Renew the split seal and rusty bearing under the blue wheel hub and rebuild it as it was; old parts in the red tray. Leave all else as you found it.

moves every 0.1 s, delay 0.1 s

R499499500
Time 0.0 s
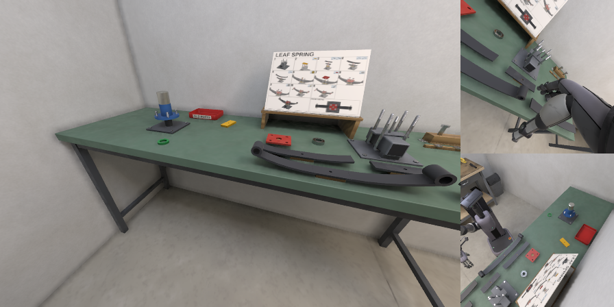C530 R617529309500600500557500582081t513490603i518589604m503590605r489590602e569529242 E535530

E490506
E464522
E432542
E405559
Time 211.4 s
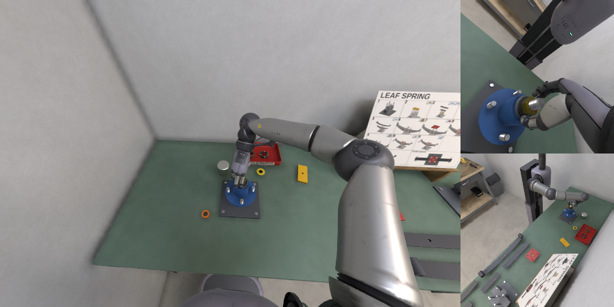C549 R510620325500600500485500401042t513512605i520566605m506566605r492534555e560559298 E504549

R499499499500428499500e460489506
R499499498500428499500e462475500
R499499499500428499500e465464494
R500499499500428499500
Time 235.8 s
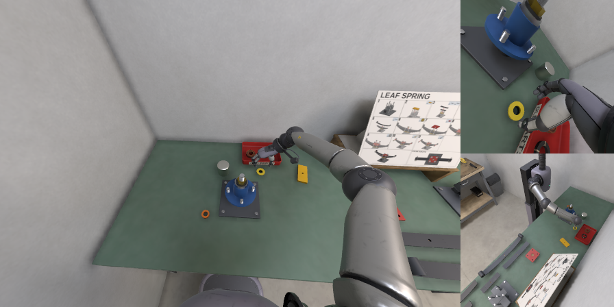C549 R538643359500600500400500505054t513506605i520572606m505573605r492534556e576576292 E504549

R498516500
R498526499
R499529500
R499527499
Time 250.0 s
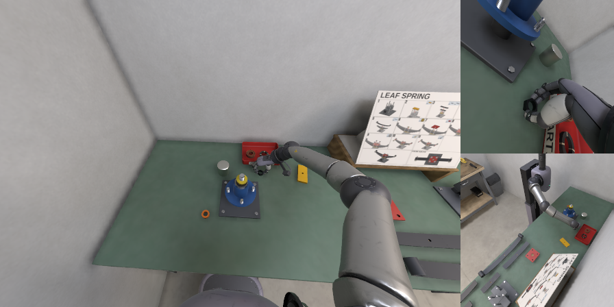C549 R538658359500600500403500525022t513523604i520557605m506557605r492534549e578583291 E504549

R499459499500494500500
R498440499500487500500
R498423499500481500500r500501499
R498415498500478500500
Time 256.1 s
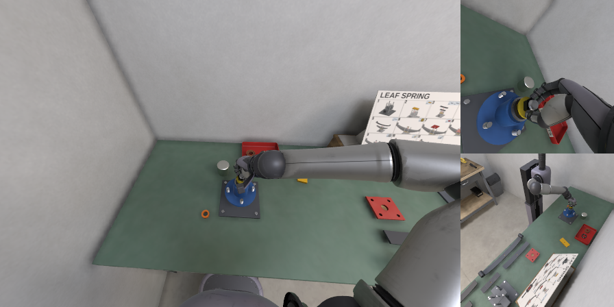C549 R511616325498600500470500595020t511524603i521557605m505557605r492536547e582541278 E504549

R498500500501573500500
R498500500501574500500e440492531
R498500500501574499500
R498500501501574499500t507525490
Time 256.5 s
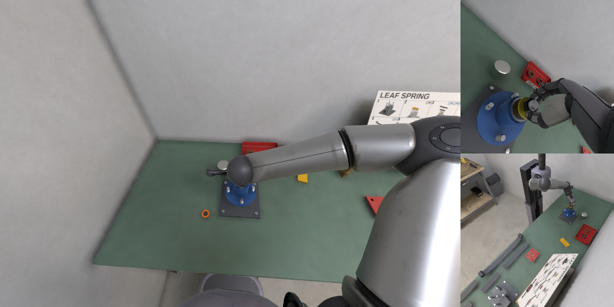C549 R511616326499600502551499586020t510524604i521556605m505557605r492536547e565537288 E504549

R499500501500575499500
R499500501500575499500
R499500500499575499500
R499500500499574499500e467511510
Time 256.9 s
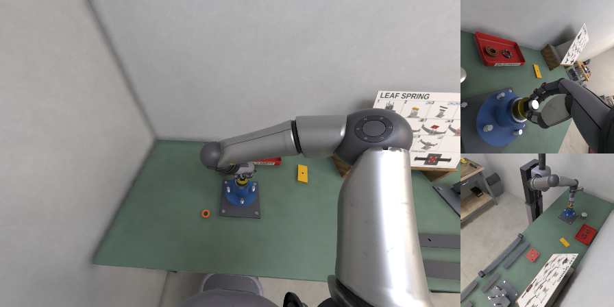C549 R511616326501600502598499518020t510524604i521556605m505557605r492536547e550541294 E504549

R499500500500574500500e474509507
R499500500500574500500t508526490i497487496
R500500500500575500500
R500500500500575501500
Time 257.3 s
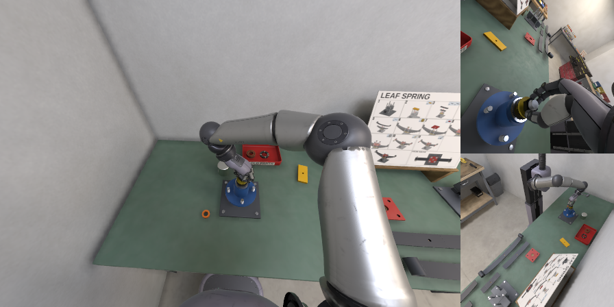C549 R511616325502600501579499438020t512524604i521557605m505557605r492536547e543545296 E504549

R500500500500574501500
R500500500500574501500
R500500499500574501500e544513498
R500500499500575501500e560522494
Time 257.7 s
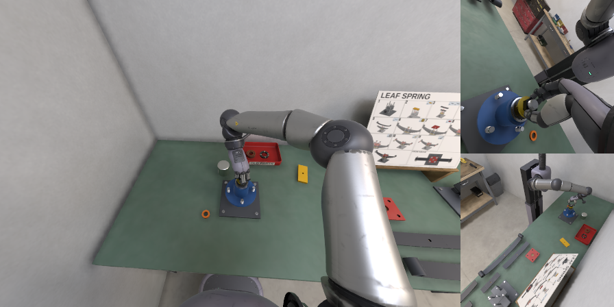C549 R511616325501600500516500401020t513523604i521557605m505556605r492536547e548548297 E504549

R500500499500575501500e568523487
R500500498500575501500e568517478
R500500498500575501500e562507471
R500500498500575501500
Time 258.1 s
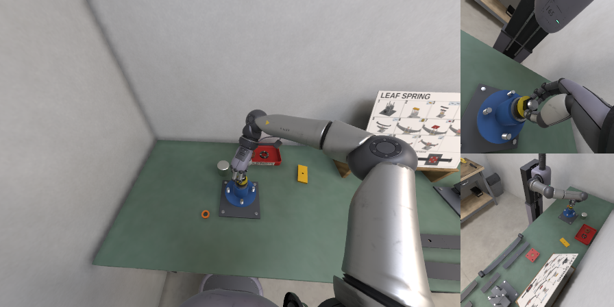C549 R510616325501600501428501430021t513523604i521557605m505556605r492536547e573554291 E504549

R499500498500575501500
R499500497500574501500
R498500497500571501500
R497500497500560501500
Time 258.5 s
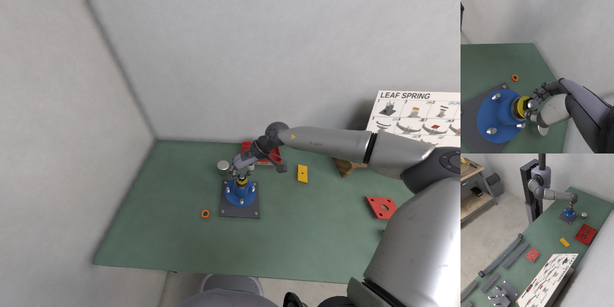C549 R510616326502600500400502498021t513523604i521557605m505556605r492536547e583549282 E504549

R497500497500545501500t503520493i498490497m500491497e476446480
R497499497500527501500t501507498i499497499m500497499
R497499498500511500500t501499500i500501500m500501500
R497500498500494500500t502498500i500503500m500502500
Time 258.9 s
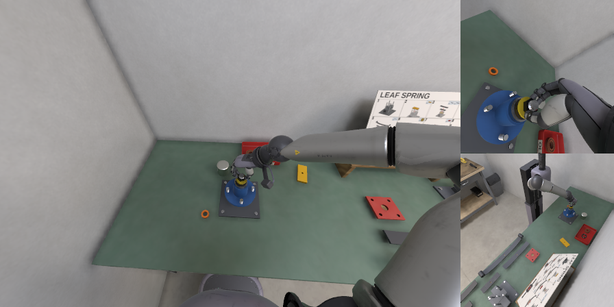C549 R510616325500600500411501546023t510521604i520556605m504556605r492536547e578532275 E504549

R498500498500479500500t503498500i500505500m500504500
R499500499500460500500t502498500i500505500m500504500
R500499500500445500500t502494500i500505500m501506500r500499504
R500499501500435501500t501494500
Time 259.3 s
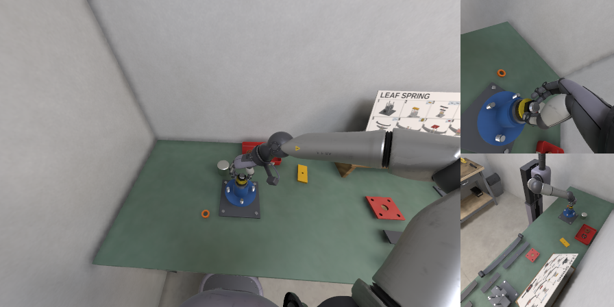C549 R510616325501600500402501520030t513518604i520561605m504560605r492536547e582540278 E504549

R499499501500430501500t500496500i500503500r500499504
R498499499500428501500r500499504
R498499498499427501500t499500500r500499504
R499499498499427500500
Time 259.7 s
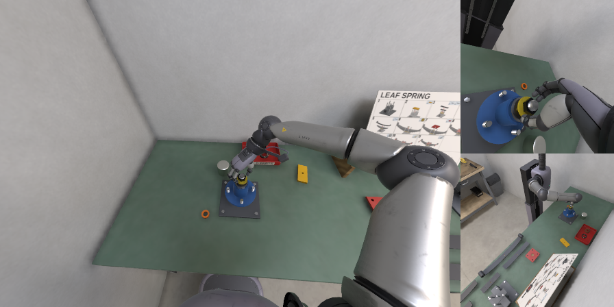C549 R510616325501600501424501435038t513513604i520564605m505564605r492534553e575556290 E504549

R499500499499427500500
R499500499499428500500r500500501
R499500499499428500500
R499499499500428500500e458492509
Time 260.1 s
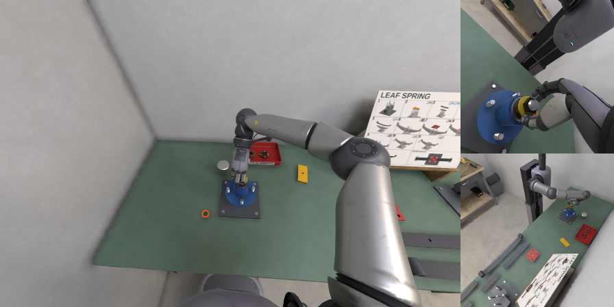C549 R510617325500600500497500400038t513513604i520565605m505564605r492534555e559558298 E504549

R499499498500428499500e459475501
R499499498500428499500e461462494
R500499498500428499500e468458489
R500499499500428499500
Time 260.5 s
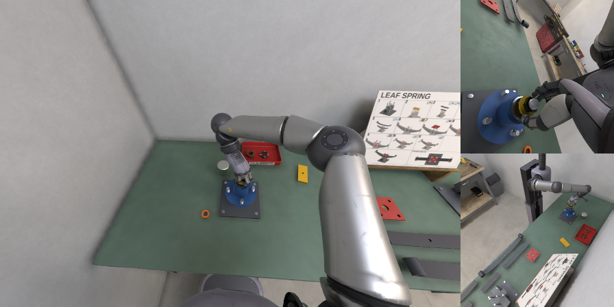C549 R510617325500600501572500431038t513513604i520565605m505564605r492534555e546549297 E504549

R501499499499428500500
R501500499499428500500
R500499500499428500500
R500499499500428500500
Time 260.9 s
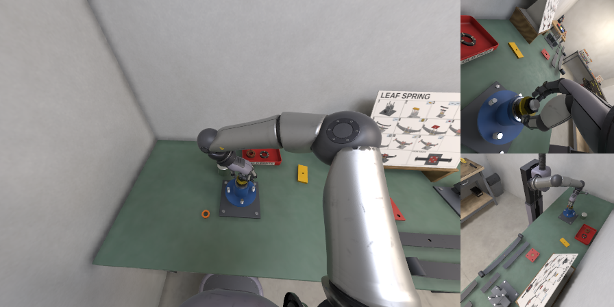C549 R511617325500600500600500497038t513513604i520565605m505564605r492534555e545542295 E504549

R499499499500428500500
R499499499500428500500
R499500499500428500500
R499500499500428500500
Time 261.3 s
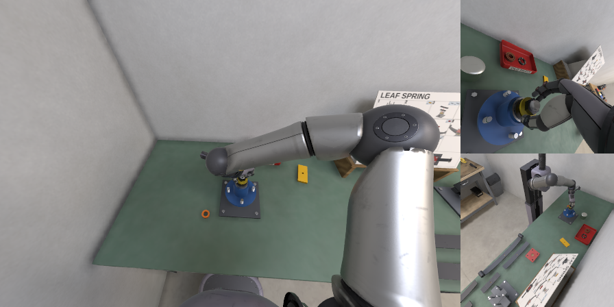C549 R510617326500600500562500579038t513513604i520565605m505564605r492534555e559536288 E504549

R499500498500431500500t500504500i500497500m500496500
R499499498500442500500t500512500i500489500m500489500
R499499499501456500500
R499499500501474500500t500503500i499500501m500499500
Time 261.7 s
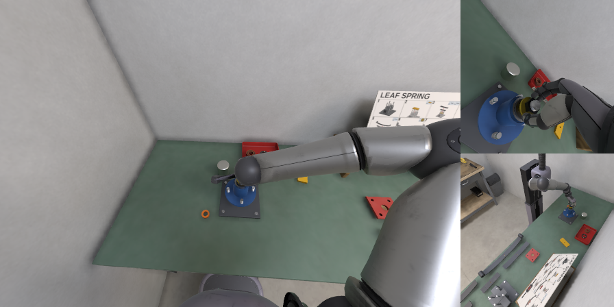C549 R510617325500600500496500600024t513521604i521557605m505559606r492534555e575537281 E504549

Rt501508497i499500499m500497497r500500498
Rt501516494i498496498m500494496
Rt501512497i499496499m500495498r500500497
Ri500495499m500492498
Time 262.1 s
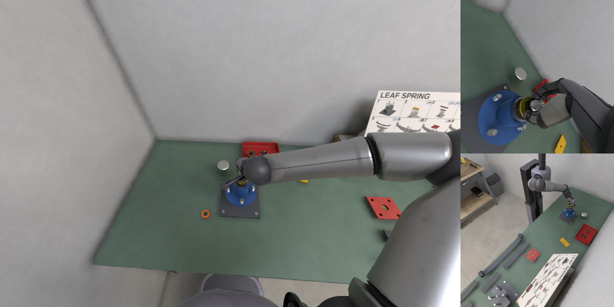C549 R510617325500600500485500599023t512523603i519558604m505559604r492534553e577538280 E504549

Rt501513497i500494499m500491498r500500498
Rt502517495i499492498m500490497r500500498
Rr500500498
Rt502518495m499490497r500500498
Rr500500498
hold
R498499500r500501498
hold
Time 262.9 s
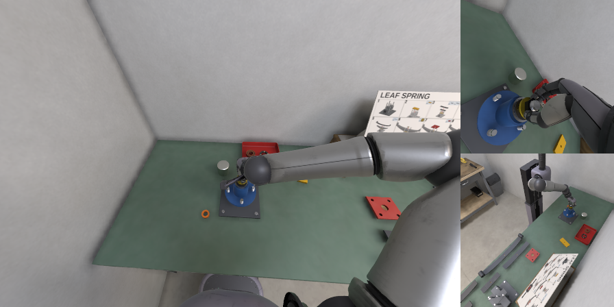C549 R510617325500600500485500599022t512522604i519556605m504558605r492534548e577538280 E504549

hold
R498499500500510500500
R498499500500521499500r500501499
R498499500500540499500
R498499500500555500500t502520493i500492498m500490496
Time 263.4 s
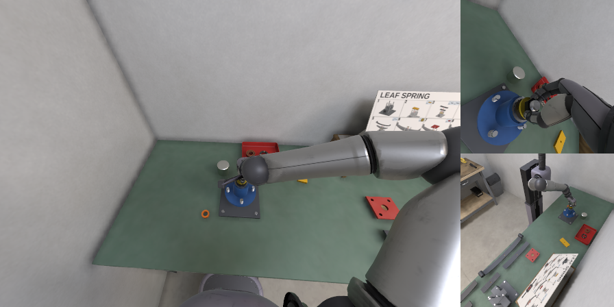C549 R510617325500600500499500600022t512522604i519556605m504558605r492535547e572536282 E504549

R499499500500566500500t502522492i499491498m500488496
R499499500501571500500t503525491i499489497m500487495
R499499500501573499500t504526490m500486495
R499499499500573499500
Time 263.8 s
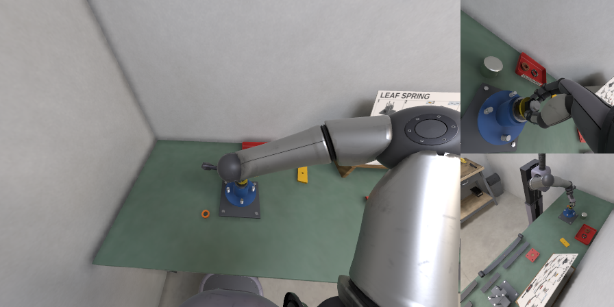C549 R511617326500600500567500575021t511523604i520556605m504557605r492536547e556536289 E504549

R498499499500573499500
R498499499500573500500
R498499499500573499500
R499499499500573500500
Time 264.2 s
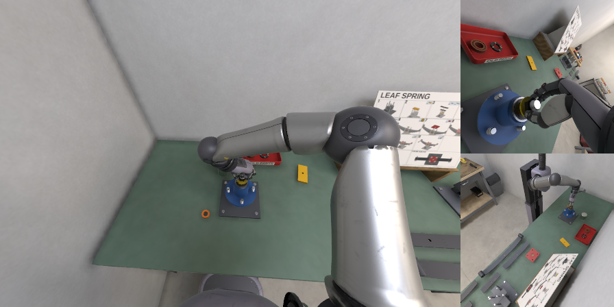C549 R510617325500600500600500500020t511524604i520556605m504557605r492536547e545541294 E504549

R499499499500572500500
R499499499500572500500i498487496
R499499499500572499500
R499499499500572499500
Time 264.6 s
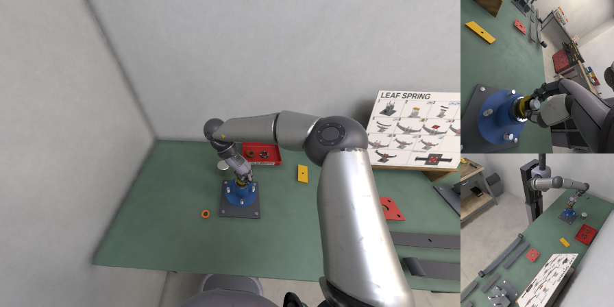C549 R510617325500600500567500426020t512524604i521557605m504556605r492536547e545547297 E504549

R499499499500572500500
R499499498500572500500t503521493i498489497m501490496e547513496
R499499498500573500500t502517494i498491497m501493497e559520492
R499499498500573500500e565521486
